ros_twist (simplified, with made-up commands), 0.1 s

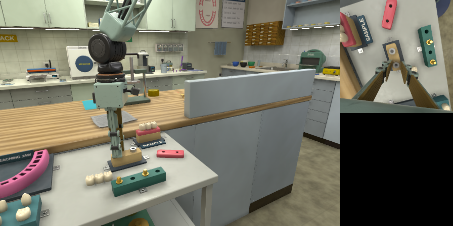R 647 532 70, 0 0 -100, -91 40 0, 35. Camera -17 657 408, 85 -43 -31, -45 -89 -1

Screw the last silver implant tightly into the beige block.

twist: {linear: {x: -0.001, y: 0.003, z: 0.003}, angular: {x: 0.00, y: 0.00, z: 1.59}}
gripper: {position: 0.035}
